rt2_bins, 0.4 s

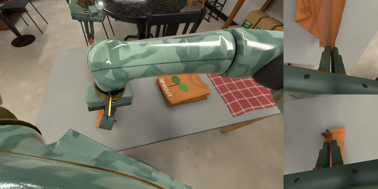R 269 182 115, -14 21 -97, -63 74 25, 6. L 540 434 174, -13 20 -97, -64 73 23, 5. Base. Camera 174 27 457, 49 21 -84, 39 -92 0

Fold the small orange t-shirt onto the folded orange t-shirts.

0 137 120 118 130 131 125 239 141 116 111 131 130 125 239 128 128 128
